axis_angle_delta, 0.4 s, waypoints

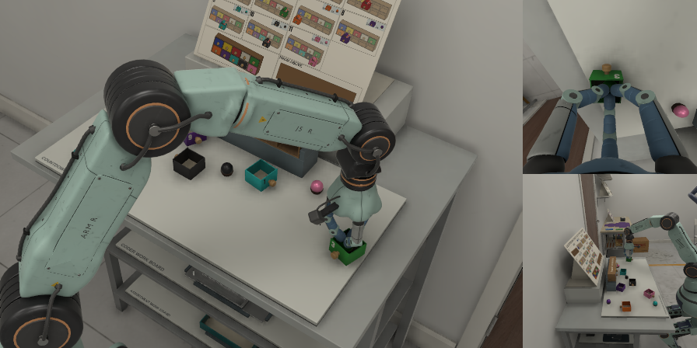R 443 -267 851, 1 -1 -100, 68 73 0, 4, tips 0 -10 146, 8 5 146, -9 5 146. Base. Camera -250 -589 1732, 57 43 -70, 63 -78 3

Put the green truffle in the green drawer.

position: -0.4 -0.5 -0.1; rotation: 0.13 0.96 -0.25 0.1; gripper: 0.4; thumb: 0.0 0.0 0.0; index: 0.1 0.0 0.0; middle: 0.0 0.0 0.0
base: 0.0 0.0 0.0
